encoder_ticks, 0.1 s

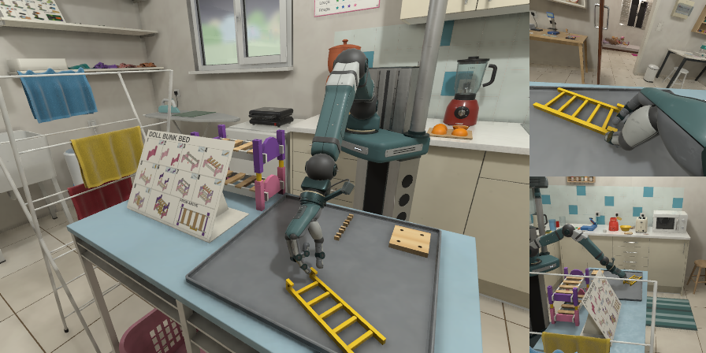R joints -41 57 81 -2 45, 586 500 43, -8 49 -87, 99 11 -3, 8, tips 15 30 125, 16 62 125, 6 44 75. Torso joints 637. Base. Camera 850 930 462, -32 -87 -37, -93 36 -4
1584,2692,2969,2025,2560,8,15,30,125,16,62,125,6,44,75,637,0,0,2048

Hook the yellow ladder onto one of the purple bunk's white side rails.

1584,2717,2959,2010,2560,8,15,30,124,15,63,125,6,44,75,637,0,0,2048
